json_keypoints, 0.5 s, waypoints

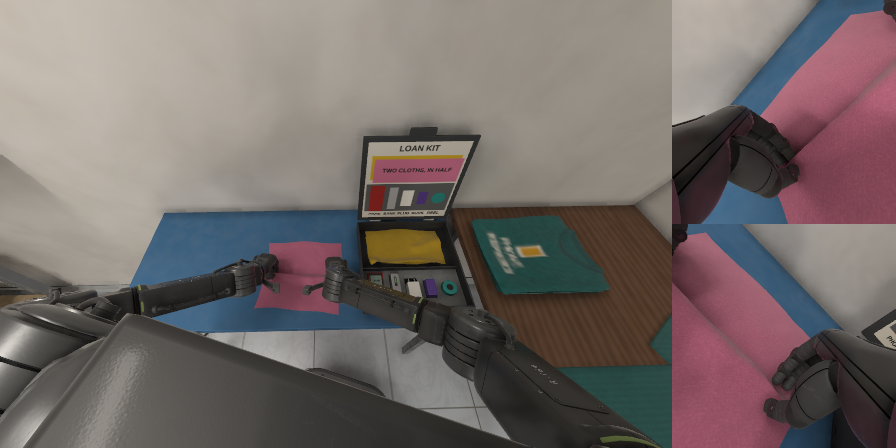R 427 124 12, 1 1 -100, 94 33 1, 15, tips 12 21 104, 18 47 104, 3 50 104, -10 47 102, -24 49 92. L 386 304 11, 1 0 -100, -99 -13 -1, 6, tips 13 -32 102, 18 -48 104, 3 -52 104, -11 -48 102, -24 -50 92. Base. Head 16 54. Camera 120 21 747, 56 16 -81, 28 -96 0
{"right": {"points": [425.7, 122.6, 132.3, 410.4, 118.1, 12.1, 443.6, 129.6, 12.6], "thumb": [12.4, 21.0, 103.8], "index": [17.7, 47.1, 103.6], "middle": [3.2, 50.4, 104.2], "ring": [-10.4, 47.0, 102.4], "little": [-23.6, 49.1, 91.7]}, "left": {"points": [384.4, 304.1, 131.0, 373.3, 302.5, 10.8, 398.9, 305.8, 11.2], "thumb": [13.5, -31.6, 102.1], "index": [17.6, -47.9, 103.7], "middle": [3.4, -52.0, 103.8], "ring": [-10.6, -47.9, 102.0], "little": [-23.6, -49.5, 92.0]}, "base": [0.0, 0.0, 0.000], "head": [0.280, 0.951]}

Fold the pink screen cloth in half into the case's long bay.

{"right": {"points": [426.7, 122.5, 129.1, 418.1, 120.2, 8.9, 439.1, 127.5, 9.3], "thumb": [13.5, 33.6, 102.1], "index": [17.1, 45.1, 104.0], "middle": [3.2, 48.0, 104.1], "ring": [-10.4, 45.4, 102.4], "little": [-23.1, 47.1, 91.7]}, "left": {"points": [383.9, 304.3, 127.9, 375.1, 303.0, 7.8, 394.9, 305.5, 8.0], "thumb": [13.5, -35.0, 101.2], "index": [17.7, -43.8, 102.9], "middle": [3.4, -48.5, 104.0], "ring": [-10.6, -45.3, 102.0], "little": [-23.0, -46.5, 92.1]}, "base": [0.0, -0.1, 0.000]}
